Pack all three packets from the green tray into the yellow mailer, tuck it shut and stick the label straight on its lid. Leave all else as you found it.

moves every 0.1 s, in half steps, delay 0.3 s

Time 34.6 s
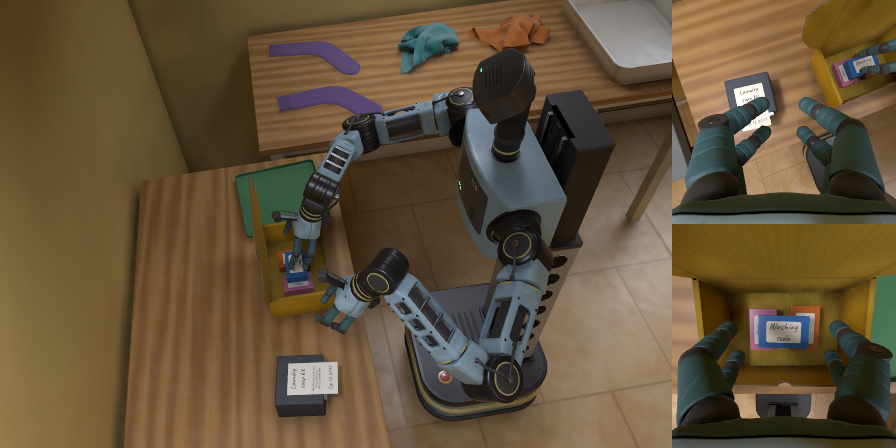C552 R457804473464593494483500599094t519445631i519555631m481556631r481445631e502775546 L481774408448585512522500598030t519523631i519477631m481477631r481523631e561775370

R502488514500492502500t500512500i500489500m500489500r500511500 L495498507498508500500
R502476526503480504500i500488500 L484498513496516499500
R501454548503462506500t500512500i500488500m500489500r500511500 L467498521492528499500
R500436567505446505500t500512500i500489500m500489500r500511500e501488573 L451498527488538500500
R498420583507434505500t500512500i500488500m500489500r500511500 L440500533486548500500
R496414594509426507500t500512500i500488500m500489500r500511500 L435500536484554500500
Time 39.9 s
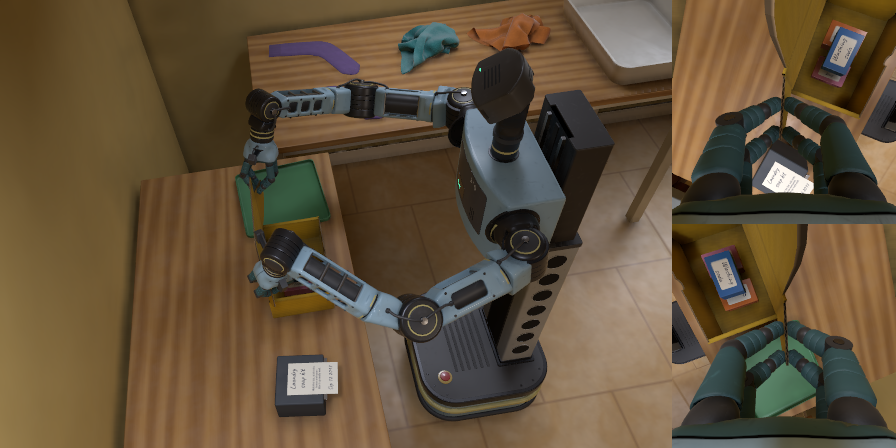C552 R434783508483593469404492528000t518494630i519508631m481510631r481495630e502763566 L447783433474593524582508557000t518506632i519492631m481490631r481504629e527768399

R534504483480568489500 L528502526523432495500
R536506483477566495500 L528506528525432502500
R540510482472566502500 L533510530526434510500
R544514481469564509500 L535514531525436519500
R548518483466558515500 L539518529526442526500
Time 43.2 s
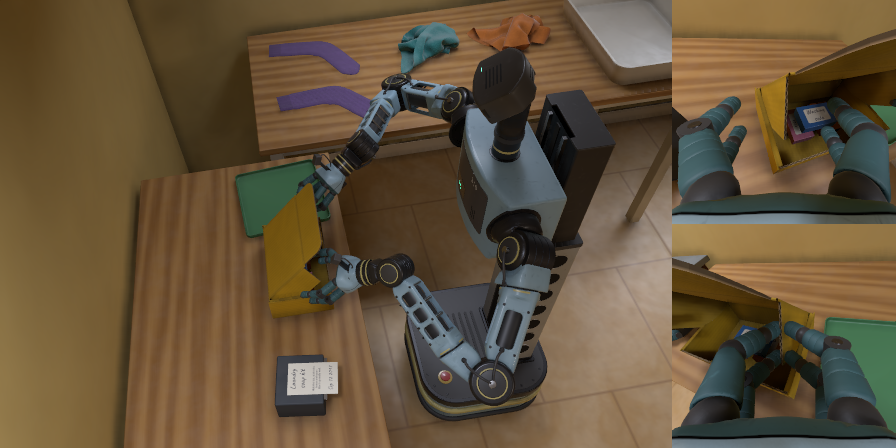C552 R461798503427546449451517585000t519492631i519507631m481507630r481493632e530786600 L470798446415546524519483597090t518553631i519447631m481447632r481553631e565798378

Ri500492496m500492496r500515492 L525478438517532475500
L499468409524540468500
L464454392529544463500
L421444405531548465500
L393444435533550465500
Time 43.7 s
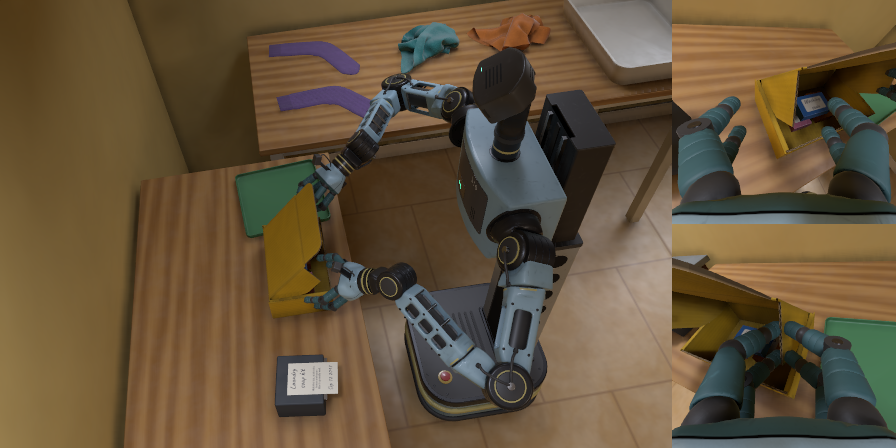C552 R461798503427546449451517585000t519493631i519508630m481508630r481493631e530786600 L474796438426554540530473591091t518554631i519446631m481447632r481553631e573785370

L382464493532550467500
L381488544528546468500
L393514583522540472500
L409532598517532477500
L437544594510522484500
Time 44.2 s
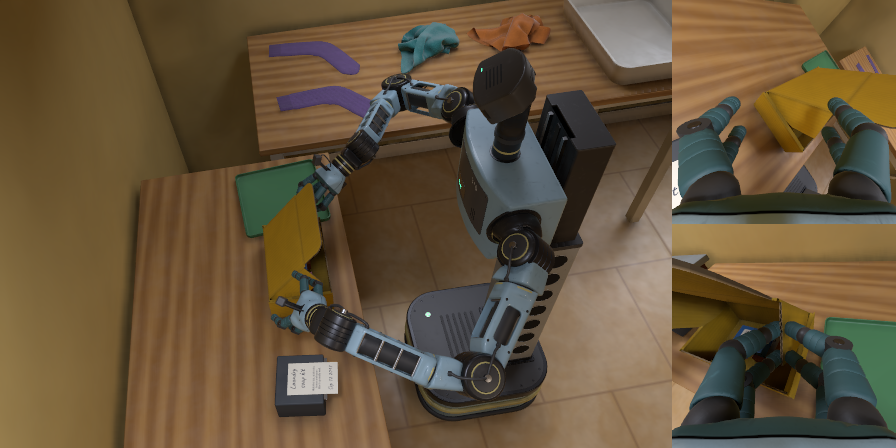C552 R461798503427546449451517586000t519493631i519508630m481508630r481493631e530786600 L454788427460556573547445569091t518554631i519446631m481447632r481553631e548784381

L462552583504512489500
L484556567
L494554555
Ri500492497m500492497 L500544542
L503530532
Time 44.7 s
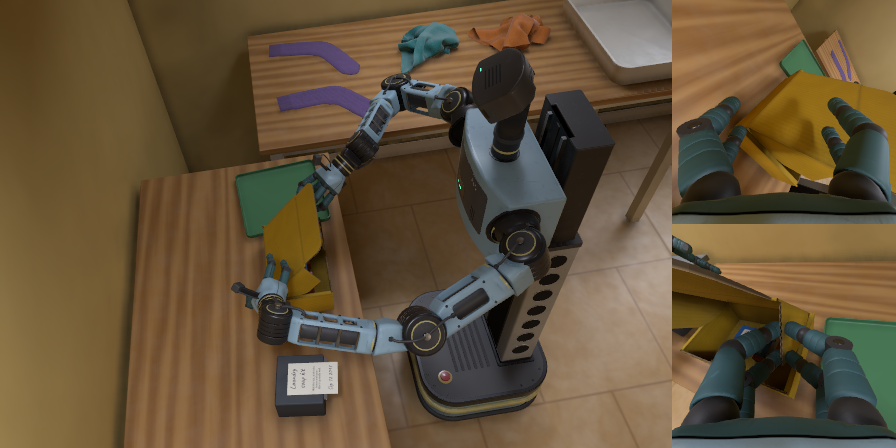C552 R461798503427546449451517586000t519493631i519508630m481508630r481493631e530786600 L441795443479552583551434555091t518554631i519446631m481447632r481553631e529779399

L503518518
hold
hold
hold
hold
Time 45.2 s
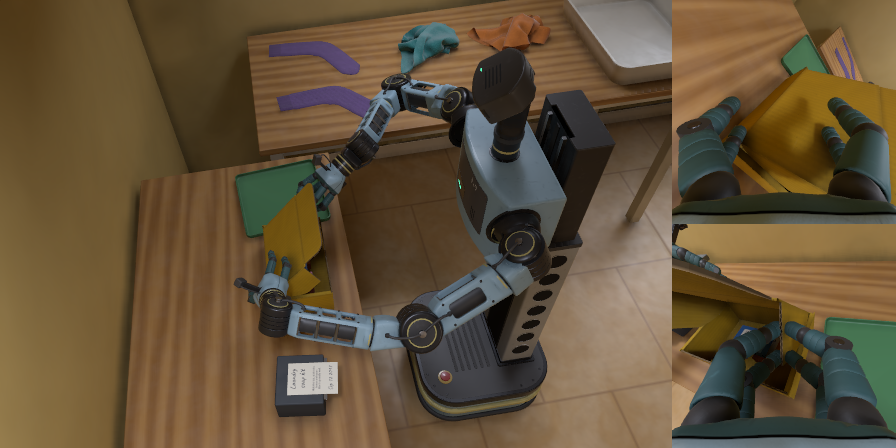C552 R461798503427546449451517585000t519493631i519508630m481508630r481493631e530786600 L441802451479553582550434556091t518554631i519446631m481447632r481553631e529783402

Rt500505498i500496499m500496499r500508497
R505498503502500498500t500500501i500501500m500499500r500500499
R517490506509498493500t500498500i500502500m500502500r500498500
R532480509518496483500t500496500i500504500m500504500r500496500
R550468511527492476500t500489499i500511500m500512500r500488499 L502498502
R564462507532492469500t500485499i500516500m500514500r500483498
R579466486537490464500t500489500i500511501m500511501r500487499 L502498500
R588476465539488462500r500494500 L502500500
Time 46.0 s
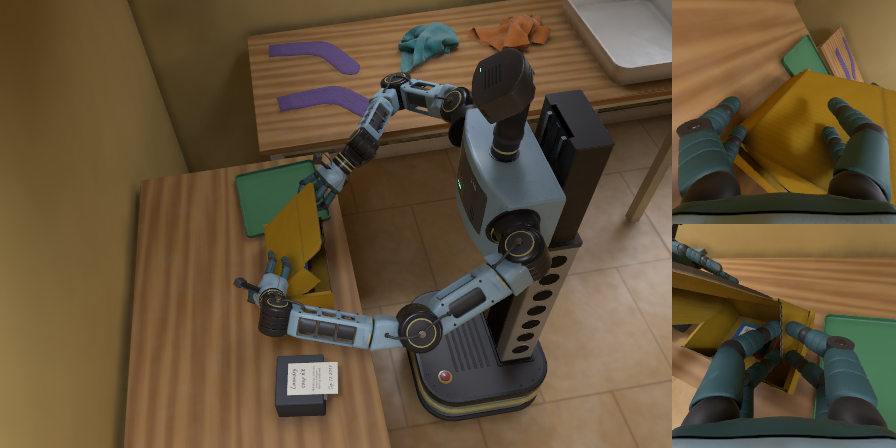C552 R464797504430553451451515586005t519490631i519511630m481510630r481489632e528783600 L441803451479553582550434556091t518554631i519446631m481447632r481554631e529783403

R598488437539488464500 L502504500
R605496416536486468500 L502508500
R606502397531484475500 L504520499
R605508387523482480500e429468359 L504532499
R602512382518482483500e442444369 L504544499r500498501
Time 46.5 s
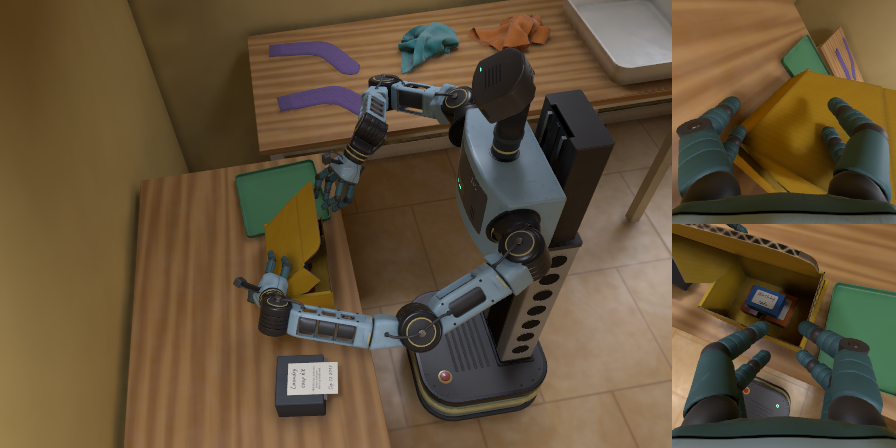C552 R481792498450578463447506585030t519477631i519523631m481523631r481476631e513779585 L440803451479553582550434556091t518554631i519446631m481447632r481554631e528783403

R596514383514482488500e458446369 L504550501r500496502
R573512390511486490500e472444381 L504556501r500494502
R546510400507490493500e485456397 L504556501m500500499r500491502
R507510422503502495500e493468426 L502550502r500488502
R479518440499512496500 L502538502r500486503
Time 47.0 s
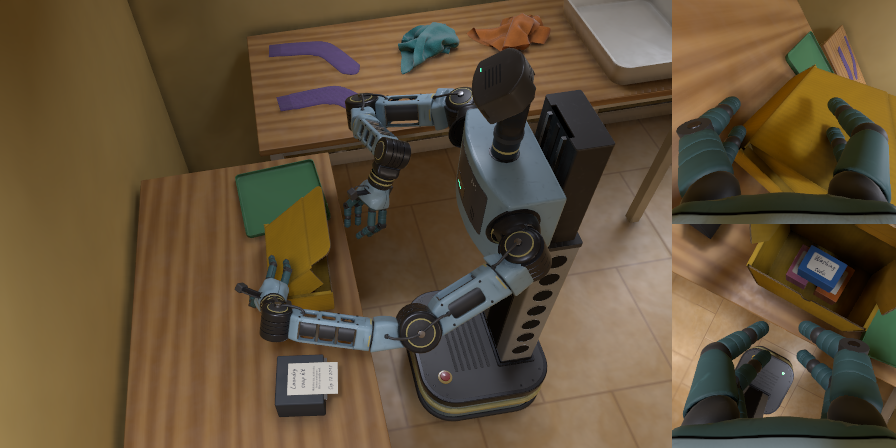C552 R501795475464589472438500578030t519477631i519523631m481523631r481477631e501771557 L441809451479552583550433555091t518554631i519446631m481446631r481561630e529786404

R464536461498524498500 Lr500484503
R464558475498530500500 Lr500482503
R473578484498534500500 L500506502r500481503
R482590488498534500500 L500502502r500480503
R487592494498526500500i500505501 L500494500m500501501r500481503
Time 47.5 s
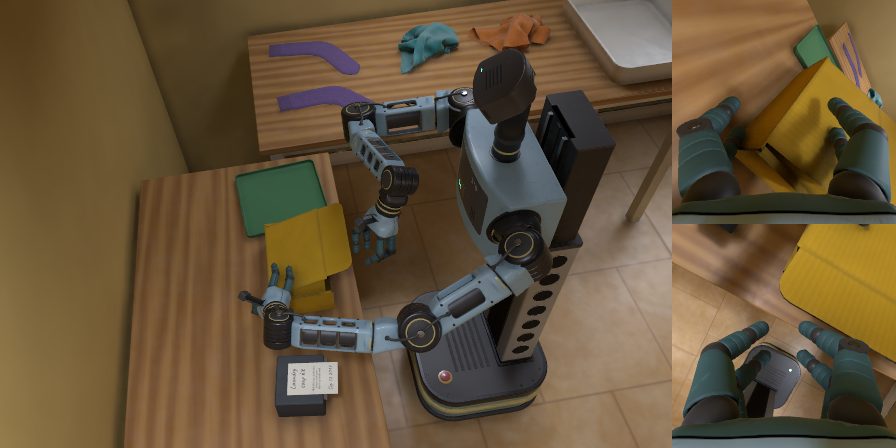C552 R501799461466591477442499582029t519477631i519522631m481523631r481477631e500768545 L441816451479552583550433555091t518554631i519446631m481446630r481562629e529787405

R489588496498516500500i500506501 L502484500m500504502r500485502
R492582499i500507501 L504474499r500489501
R496576499 L504466501500500500500m500510503r500495500
R496560501i500504502 L507464503m500514503r500508499
R494544501 L507468505m500516504r500512499
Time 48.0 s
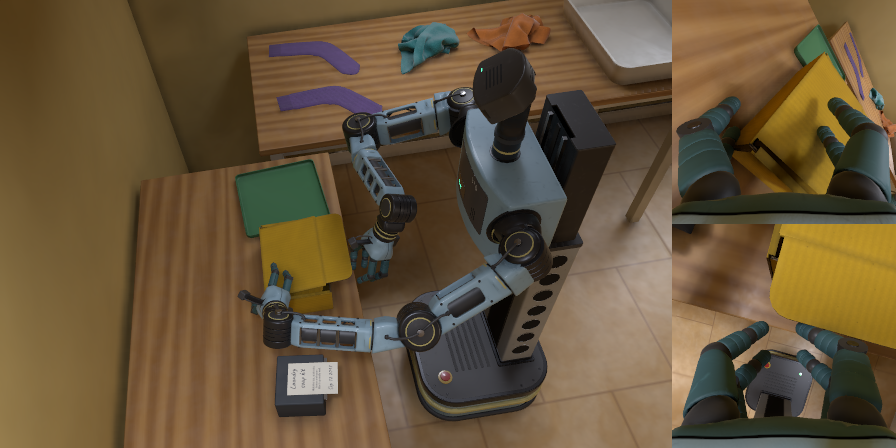C552 R499816459461591483459499591028t519477631i519521630m481523631r481477631e502775542 L440815450479553582551434556091t518554631i519446631m481438629r481543633e529787405

R486514500 Lm500518504r500512499
R478488499i500501501 L505488505m500519503
R469464498 Lm500521503
R465452495i500499500 Lm500522503
R463446493i500497500 Lm500522503
